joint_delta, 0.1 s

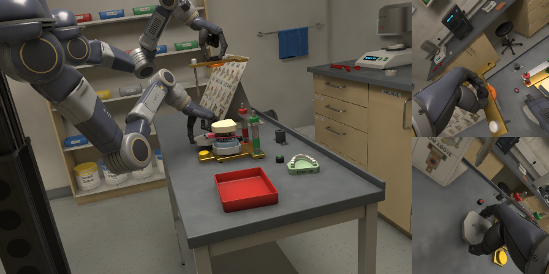R joints -31 34 -28 81 -16 -91 55, 459 117 40, 0 0 -100, 100 -1 0, 76, tips 15 2 124, 23 93 126, 6 93 125, -10 43 56, -22 42 51. L joints 38 75 -47 97 49 -104 34, 544 207 293, 0 0 -100, -100 2 0, 24, tips 15 -25 125, 24 -64 125, 6 -64 125, -10 -43 56, -22 -42 51. Torso joints 643. Base. Camera 285 -940 393, 16 94 -31, 97 -21 -13

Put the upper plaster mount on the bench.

R502481497484492533514485t501521500i499489501m500491499r500500500l500500500 L500501501500500499500485t501481495i499509498m500509496r500500500l501501501 B500500500
